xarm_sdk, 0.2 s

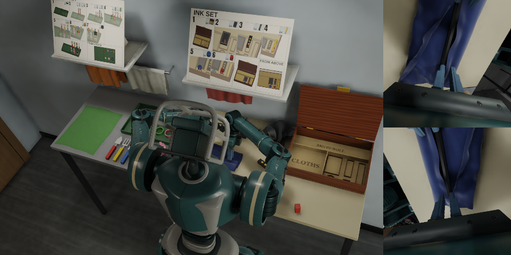R 417 42 36, -37 1 -93, 93 3 -37, 13. L 411 174 36, -37 -1 -93, -93 -3 37, 13. Base. Camera -568 -419 1512, 56 36 -75, 39 -91 -15
right.set_servo_cartesian([417.1, 42.1, 36.2, -158.0, -1.1, 91.6])
right.set_gripper_position(97)
left.set_servo_cartesian([410.9, 173.9, 36.0, 158.0, 0.4, -88.1])
left.set_gripper_position(98)
base.move(0.0, 0.0, 0.0)

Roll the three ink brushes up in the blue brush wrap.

right.set_servo_cartesian([417.0, 42.1, 36.1, -158.0, -1.0, 91.5])
left.set_servo_cartesian([411.0, 173.9, 35.8, 158.0, 0.4, -88.1])
base.move(0.1, 0.0, 0.0)
